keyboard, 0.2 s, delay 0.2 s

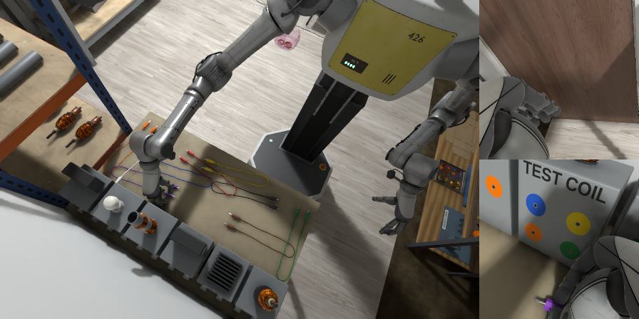R -195 915 237, 37 93 -5, -32 7 -95, 0, tips 18 40 122, 19 61 123, 7 47 71, -11 45 62. L 595 872 166, -21 98 -2, -11 0 99, 104, tips 9 10 133, 25 -112 135, 7 -113 135, -11 -113 131. Base. Camera 1720, 7 92 39, 100 -8 0

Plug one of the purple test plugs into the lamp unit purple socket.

R> a2 r5 ring 0 1 -1
